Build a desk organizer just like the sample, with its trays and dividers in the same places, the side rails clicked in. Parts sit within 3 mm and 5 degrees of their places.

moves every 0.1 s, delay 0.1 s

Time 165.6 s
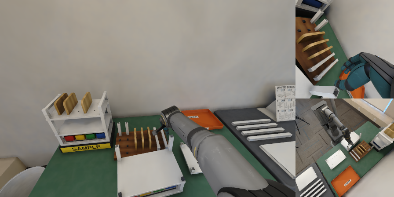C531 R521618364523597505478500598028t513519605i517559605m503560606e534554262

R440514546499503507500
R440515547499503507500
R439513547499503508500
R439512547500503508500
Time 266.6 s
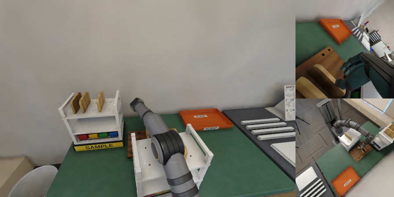C531 R512636390500600500599500512022t512521604i518556605m503557605e516579311

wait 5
R501499500
hold
hold
R501509499
R500519498500501499500
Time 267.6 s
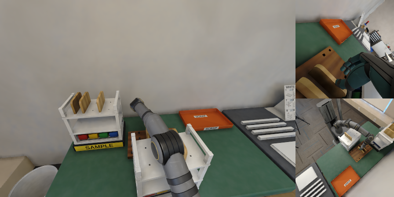C531 R512636390500600500599500512022t512521604i518556605m503557605e515580312

R500528498
R500530499
R501527499
R501522500
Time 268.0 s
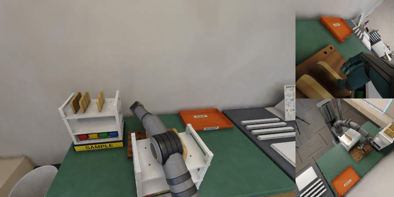C531 R512642390500600500599500511022t512521604i518556605m503557605e515581312

R501514500
hold
hold
Rt500503500i500498500m500497500
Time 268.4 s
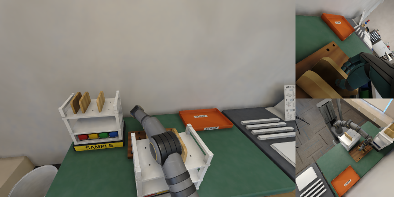C531 R512648390501600500599499511022t512521604i518556605m503557605e514582313

Rt500505500i500496500m500495500
Rm500495500
Rt500504500i500496500m500495500
Rt500504500i500496500m500495500
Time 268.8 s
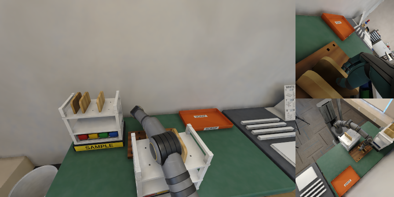C531 R512648390501600500599499511015t512525604i518553605m503553605e514582313

Rt500504500i500496500m500495500
Rt500504500i500495500
Rt500499500i500495500m500500499
Rt500503499i499499499m500498499
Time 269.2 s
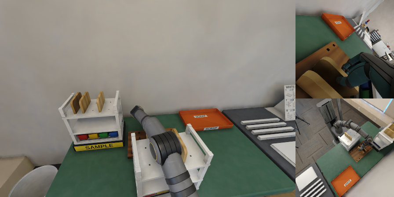C531 R512648390501600500599499511009t512527605i518549605m503549606e514582313

Rt501508497i499497498m500497498
Rt501513496i499496498m500495499
Ri500494498m501495498
hold
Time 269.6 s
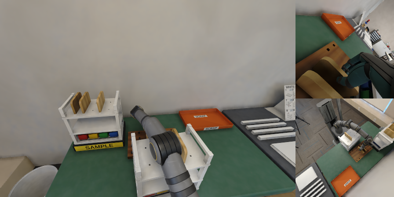C531 R512648390501600500599499511008t513528604i517549605m503549605e514582313

hold
R500488500500499500500t501510497i499495498
R501476501500499501500t501509497m500496498
R503457502t501508498i500496499
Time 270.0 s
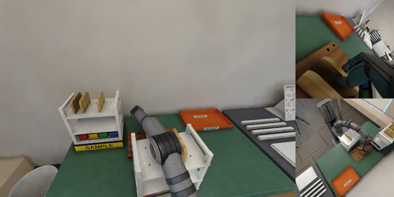C531 R512647390501600500599499511007t513528604i518548605m504548605e514582313

R506443501500499501500
R508432500500498500500i500496499
R510426496500498500500t500507498m500497499
R509423491500498500500
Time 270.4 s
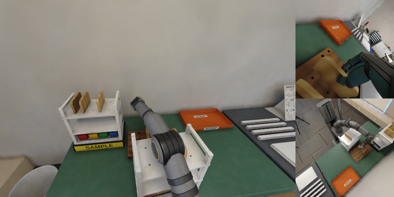C531 R513631390500600500599500513008t513528604i518549605m504548605e516579311

R508422485500498500500
R505425476500498500500
R502428468500498500500
R500435458500498500500
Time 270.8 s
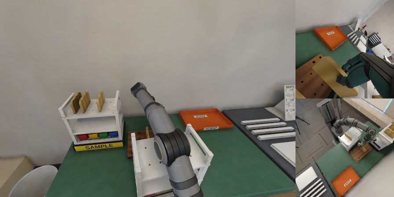C531 R515609386500600500599500515008t513528604i518549605m504549606e517573307

R498442449500498500500t499507498
R497453440499498500500
R497464433499498500500
R497478427499498500500
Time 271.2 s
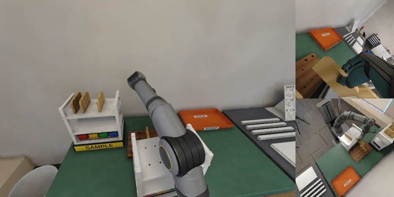C531 R514592371500600501599500517008t513528604i518549605m504549606e520562295

R497491424499498500500
R497503422499498500500
R496512423499498500500
R496515430499498500500
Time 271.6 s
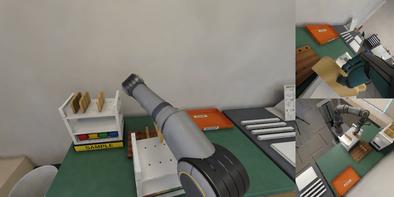C531 R513589349500600501598500519008t512528604i518549605m504549606e527553277

R495515440
R497511459
hold
hold
